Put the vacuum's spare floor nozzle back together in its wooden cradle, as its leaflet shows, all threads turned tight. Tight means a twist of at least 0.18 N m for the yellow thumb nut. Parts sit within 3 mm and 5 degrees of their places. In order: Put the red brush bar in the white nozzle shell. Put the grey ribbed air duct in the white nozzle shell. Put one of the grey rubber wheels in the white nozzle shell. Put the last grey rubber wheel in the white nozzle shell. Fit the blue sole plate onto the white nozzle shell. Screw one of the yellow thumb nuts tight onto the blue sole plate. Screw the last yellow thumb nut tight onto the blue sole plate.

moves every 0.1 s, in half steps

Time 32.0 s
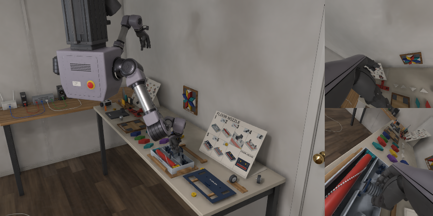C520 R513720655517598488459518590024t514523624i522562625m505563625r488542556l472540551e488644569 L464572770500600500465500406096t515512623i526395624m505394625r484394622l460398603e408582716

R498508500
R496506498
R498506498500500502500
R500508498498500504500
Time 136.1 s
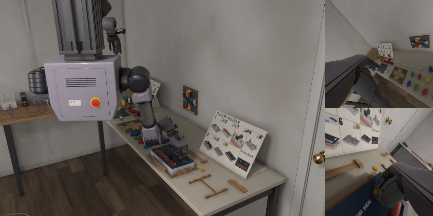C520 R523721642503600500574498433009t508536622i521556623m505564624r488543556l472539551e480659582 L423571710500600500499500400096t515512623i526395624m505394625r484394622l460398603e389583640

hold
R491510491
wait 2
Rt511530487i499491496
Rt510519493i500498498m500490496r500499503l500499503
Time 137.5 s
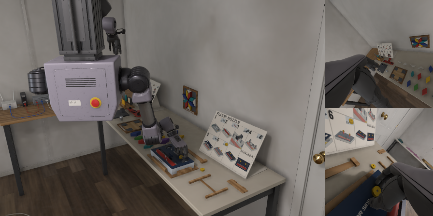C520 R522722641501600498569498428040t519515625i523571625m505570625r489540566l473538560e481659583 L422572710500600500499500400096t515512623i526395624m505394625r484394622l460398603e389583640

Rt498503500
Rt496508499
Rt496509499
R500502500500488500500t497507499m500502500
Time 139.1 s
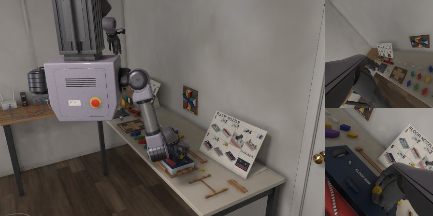C520 R521722641501600501575498566020t515531623i522565624m505567624r489540563l473538557e488660545 L422572710500600500499500400096t515512623i526395624m505394625r484394622l460398603e389582640

R502498502500498500500t504533485i499484495m500483493r500500497l500500498
R502498502500506500500i499483495m500482493l500500498
R502498502500528500500r500500497l500500498
R500498502500548500500r500500497l500500498
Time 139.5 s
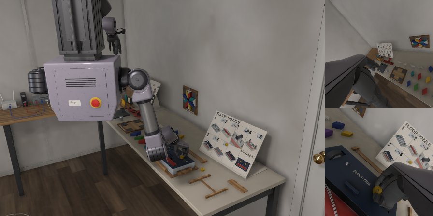C520 R521722641501600501583498556019t514532623i522564625m505567625r489540560l473538555e487660546 L422572710500600500499500400096t515512623i526395624m505394625r484394622l460398603e389582640

R500500500500556500500t505532485l500501498
R502500500500556500500m500481492r500501497l500501498
R504500498500554500500
R504502496498550498500t511532485i499486495l500501498
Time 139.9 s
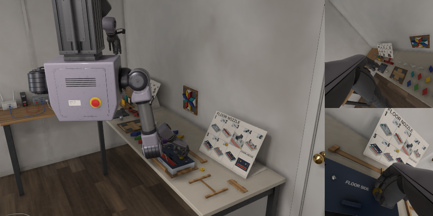C520 R521721643501600502598498520011t512536622i522559623m505565624r488541557l473539553e481662555 L422571710500600500499500400096t515512623i526395624m505394625r484394622l460398603e389582640

R501508492498548498500t507530486i499486495m500481492r500501499
R501508490498544500500
R501508488498536500500
R499508486496526502500
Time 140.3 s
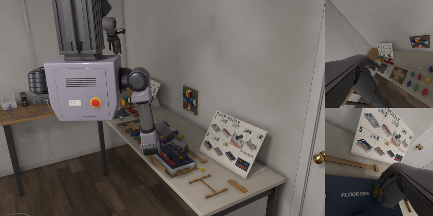C520 R522721643503600501600497493009t507536622i521555623m505564624r488542556l472539551e479662563 L422571710500600500499500400096t515512623i526395624m505394625r484394622l460398603e389582640

R499508486496514502500
Rt512531485r500501500l500501499
hold
hold
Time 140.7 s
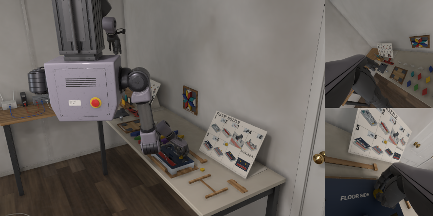C520 R522721643502600501599498489008t506536622i521555623m505564624r488543556l472540551e479662565 L422571710500600500499500400096t515512623i526395624m505394625r484394622l460398603e389582640

hold
hold
hold
hold
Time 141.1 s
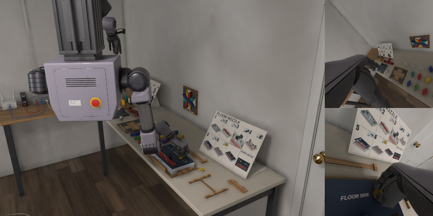C520 R522721643502600501599498489008t506536622i521555623m505564624r488543556l472540551e479662565 L422571710500600500499500400096t515512623i526395624m505394625r484394622l460398603e389582640

Rt512529486i499492496m500484493l500500501
Rt509517494i500500499m500491497r500499503l500499503
Rt506498501i501511502m500502500r500497507l500499504
Rt504488502i501516502m500507501r500499507l501497506
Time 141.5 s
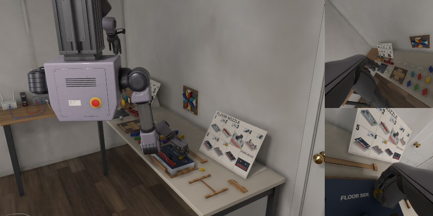C520 R521721642502600500599498489011t509535622i522559624m505564624r489541561l472539554e479662565 L422571710500600500499500400096t515512623i526395624m505394625r484394622l460398603e389582640

Rt505486502i502518503m500508501r500499506l500499505
Rt506484502i501508501r500500504l500499504
Rt506484503m500502501r500499503l500500503
Rt506483503
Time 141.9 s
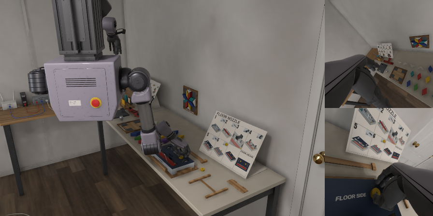C520 R522721641502600500599498489027t514530622i523572625m505572625r489540566l473538559e479662564 L423572710500600500499500400096t515512623i526395624m505394625r484394622l460398603e389582640

Rt505483503m500499500
Rt501493501
Rt498504500
Rt497507499
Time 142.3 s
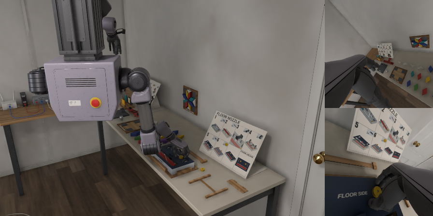C520 R521722641502600500599498489039t517517625i523571625m505571625r489540566l473538560e479662565 L422572710500600500499500400096t515512623i526395624m505394625r484394622l460398603e389582640

Rt497508499
R500496500t498504499i500501500m500501500
R500480500t499501500
R508468495500492500500t500499500m500502500
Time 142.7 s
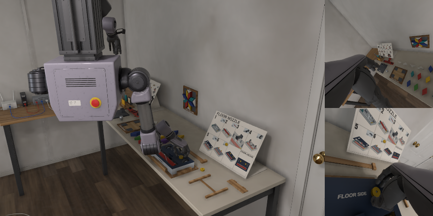C520 R521719641502600500599498489034t515522624i523572625m505572625r489540566l473538560e479662564 L422572710500600500499500400096t515512623i526395624m505394625r484394622l460398603e389582640

R526470483500470500500t500498500i500501500
R545478471500448500500
R557488466500436498500
R557494466500432500500
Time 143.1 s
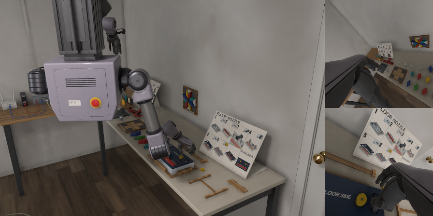C520 R529716637502600500598498520037t515521624i523573625m505573625r489540566l473538560e490660551 L422572710500600500499500400096t515512623i526395624m505394625r484394622l460398603e389582640

R559500464500432500500
R559502464500432500500
R561506463500430500500
R561510463502432502500
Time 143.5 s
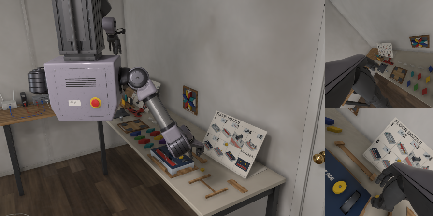C520 R543716629502600500572498570037t515521624i523573625m505573625r489540566l473538560e512648534 L422572710500600500499500400096t515512623i526395624m505394625r484394622l460398603e389582640

R564516461500432502500
R561520463500438502500
R549522471502450500500
R534520480502470500500
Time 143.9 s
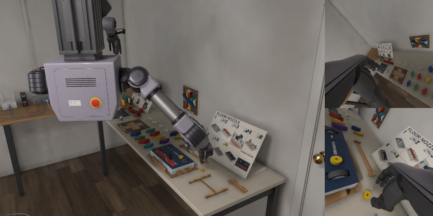C520 R554720622501600502538498592037t515521624i523573625m505573625r489540566l473538560e528633530 L422572710500600500499500400096t515512623i526395624m505394625r484394622l460398603e389582640

R517514490500486500500
R508506497
R502502498
hold
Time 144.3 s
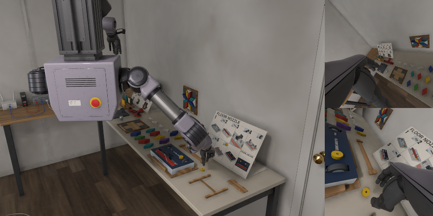C520 R556722621501600501535498594037t515521624i523573625m505573625r489540566l473538560e529632530 L422572710500600500499500400096t515512623i526395624m505394625r484394622l460398603e389582640

hold
hold
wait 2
R494514505t500501500
R491528507i500499500m500499500
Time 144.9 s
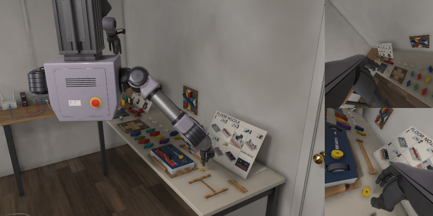C520 R555723622501600501535498594037t515521624i523573625m505573625r489540566l473538560e528633531 L422572710500600500499500400096t515512623i526395624m505394625r484394622l460398603e389582640

R487540511502500502500t501504500i500498500m500498500r500500499l500500499
R489544511t500501500i500499500m500499500r500500499l500499500
R489544509r500500499
R492538505r500500501
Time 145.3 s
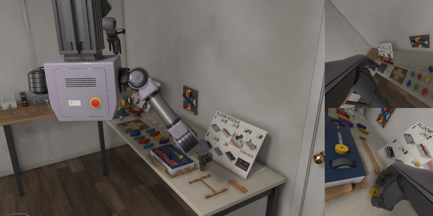C520 R553732624500600502535498594034t515523624i523572625m505572625r489540565l473537560e521642534 L422572710500600500499500400096t515512623i526395624m505394625r484394622l460398603e389582640

R498528500r500500501
R502516500l500501500
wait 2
R500504498
hold
Rt500501500i500498500m500498500
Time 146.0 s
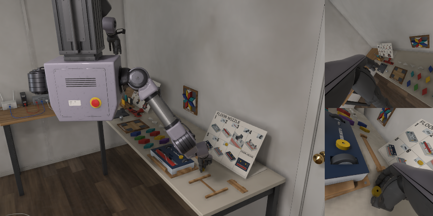C520 R553735624500600502535498594035t515522624i523572625m505572625r489540566l473538560e518644536 L422572710500600500499500400096t515512623i526395624m505394625r484394622l460398603e389582640

Rt500504500i500495500m500495500
R500504500500500500500
Ri500495500m500495500
Rt500504500i500495500m500495500
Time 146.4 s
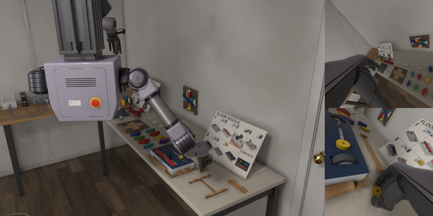C520 R553735624500600502535499594029t515522624i522566625m505566625r489540566l473538560e518644537 L422572710500600500499500400096t515512623i526395624m505394625r484394622l460398603e389582640

Rt500505500
hold
Rt500506500
Rt500507500
hold
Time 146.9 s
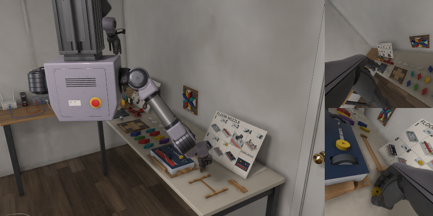C520 R553735624500600502535499594024t515524625i522563625m505563625r489540566l473538560e518644537 L422572710500600500499500400096t515512623i526395624m505394625r484394622l460398603e389582640

R502504498t501509498i500496499m500497499r500500499
Rt502521494i499490497m500491496r500500497l500500498
Rt503527490i499486495m500487494
R500504500t502522493i499489496m500489495r500500497l500500497
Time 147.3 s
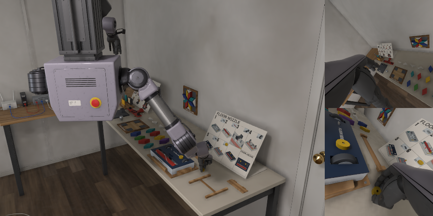C520 R553735624500600502535499594019t515527624i522562625m505562625r489540564l473538558e518644536 L422572710500600500499500400096t515512623i526395624m505394625r484394622l460398603e389582640

Rt501520494m500489496r500500497
Rt501519495m500490497l500500498
Rt501519495i499490497m500491497r500500497l500500498
R500500500t501516496i499492498m500492497r500500497l500500498
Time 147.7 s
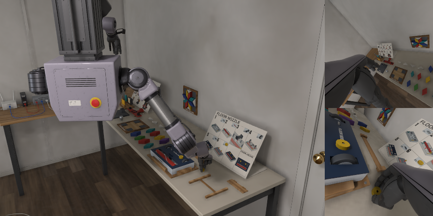C520 R553735624500600502535498594020t515527624i522562625m505562625r489540560l473538555e518644537 L422572710500600500499500400096t515512623i526395624m505394625r484394622l460398603e389582640

R502484504t501514496i499493498m500494497l500500498
R503464514500494500500t501512497i500494499m500494498r500501497l500501498
R502446540500472500500t501511498i500495499m500495498l500501498
R495440567500448500500t501510498l500501498
